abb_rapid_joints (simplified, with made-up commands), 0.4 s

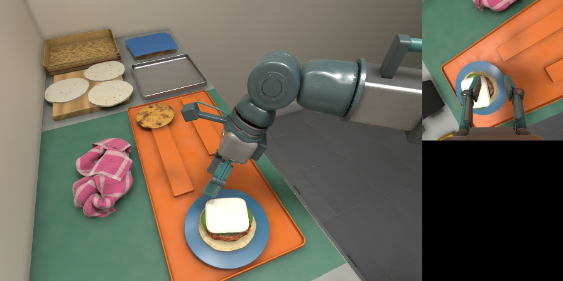R joints -49 90 63 59 13 -69 -12, 450 530 91, 7 40 -91, 86 -49 -14, 47. Torso joints 630. Camera 169 643 498, 66 -26 -71, -38 -92 -2
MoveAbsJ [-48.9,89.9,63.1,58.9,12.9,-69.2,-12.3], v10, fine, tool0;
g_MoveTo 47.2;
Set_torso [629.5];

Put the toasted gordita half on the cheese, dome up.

MoveAbsJ [-39.7,88.9,90.0,85.8,23.5,-69.4,-6.0], v300, fine, tool0;
g_MoveTo 28.7;
